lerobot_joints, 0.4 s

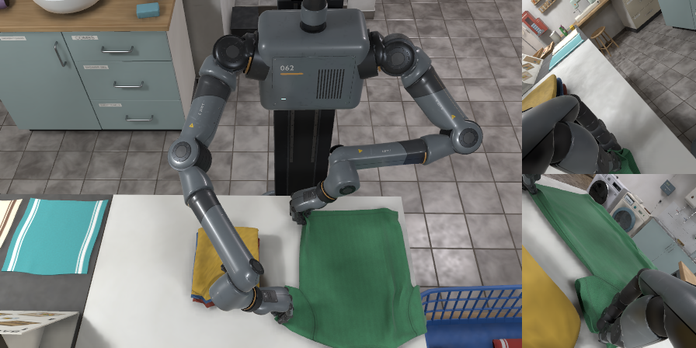R joints 57 34 -55 59 105 -70 -83, 629 -99 20, 6 7 -100, -23 97 6, 0, tips 15 42 124, 24 51 125, 6 52 126, -13 47 121. L joints 29 49 -69 132 49 -56 -10, 327 -19 18, 1 1 -100, 1 100 1, 0, tips 17 -39 124, 24 -53 126, 6 -51 126, -13 -48 121. Torso joints 743. Base. Camera 1137 -100 1284, -60 -3 -80, -1 100 -3
{"right_j1.pos": 56.9, "right_j2.pos": 33.9, "right_j3.pos": -54.6, "right_j4.pos": 59.2, "right_j5.pos": 105.1, "right_j6.pos": -70.1, "right_j7.pos": -83.0, "right_grip.pos": 0, "right_thumb_x.pos": 15.2, "right_thumb_y.pos": 41.5, "right_thumb_z.pos": 124.3, "right_index_x.pos": 23.8, "right_index_y.pos": 50.6, "right_index_z.pos": 124.7, "right_middle_x.pos": 5.6, "right_middle_y.pos": 52.2, "right_middle_z.pos": 126.3, "right_ring_x.pos": -12.6, "right_ring_y.pos": 47.4, "right_ring_z.pos": 121.1, "left_j1.pos": 29.2, "left_j2.pos": 48.6, "left_j3.pos": -68.6, "left_j4.pos": 131.8, "left_j5.pos": 49.0, "left_j6.pos": -55.5, "left_j7.pos": -10.2, "left_grip.pos": 0, "left_thumb_x.pos": 16.6, "left_thumb_y.pos": -38.6, "left_thumb_z.pos": 124.2, "left_index_x.pos": 24.0, "left_index_y.pos": -52.8, "left_index_z.pos": 125.6, "left_middle_x.pos": 5.6, "left_middle_y.pos": -51.3, "left_middle_z.pos": 126.1, "left_ring_x.pos": -12.6, "left_ring_y.pos": -47.5, "left_ring_z.pos": 121.3, "t1.pos": 743.3, "forward.pos": 0.0, "left.pos": 0.0, "turn_left.pos": 0.0}

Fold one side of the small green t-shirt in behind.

{"right_j1.pos": 56.6, "right_j2.pos": 35.8, "right_j3.pos": -53.7, "right_j4.pos": 60.7, "right_j5.pos": 105.7, "right_j6.pos": -70.9, "right_j7.pos": -82.9, "right_grip.pos": 0, "right_thumb_x.pos": 22.7, "right_thumb_y.pos": 81.6, "right_thumb_z.pos": 101.7, "right_index_x.pos": 21.9, "right_index_y.pos": 29.1, "right_index_z.pos": 113.2, "right_middle_x.pos": 5.6, "right_middle_y.pos": 36.5, "right_middle_z.pos": 118.1, "right_ring_x.pos": -12.7, "right_ring_y.pos": 47.3, "right_ring_z.pos": 121.1, "left_j1.pos": 30.2, "left_j2.pos": 46.9, "left_j3.pos": -68.7, "left_j4.pos": 131.7, "left_j5.pos": 48.7, "left_j6.pos": -57.0, "left_j7.pos": -8.8, "left_grip.pos": 0, "left_thumb_x.pos": 23.0, "left_thumb_y.pos": -78.8, "left_thumb_z.pos": 102.5, "left_index_x.pos": 22.0, "left_index_y.pos": -28.0, "left_index_z.pos": 113.6, "left_middle_x.pos": 5.6, "left_middle_y.pos": -36.2, "left_middle_z.pos": 117.9, "left_ring_x.pos": -12.1, "left_ring_y.pos": -47.4, "left_ring_z.pos": 121.2, "t1.pos": 743.3, "forward.pos": 0.0, "left.pos": 0.0, "turn_left.pos": 0.0}
